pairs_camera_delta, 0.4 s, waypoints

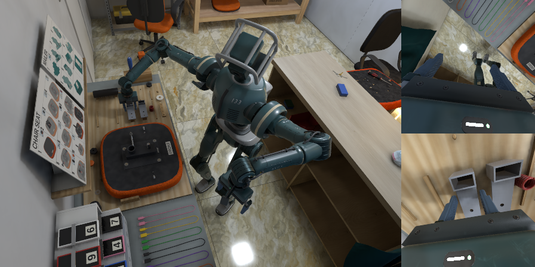R -445 -159 1638, -7 62 78, 96 -19 23, 52. L 115 242 959, -7 62 78, -66 -62 43, 110. Base. Camera 1277, 7 -62 -78

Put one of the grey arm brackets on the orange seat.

R: position x=+0 y=+1 z=+1 rotation rx=-0.1 ry=-0.4 rz=+0.3 grip=-40 | L: position x=+0 y=+0 z=+0 | base forward=+0 left=+0 turn_left=+0.0
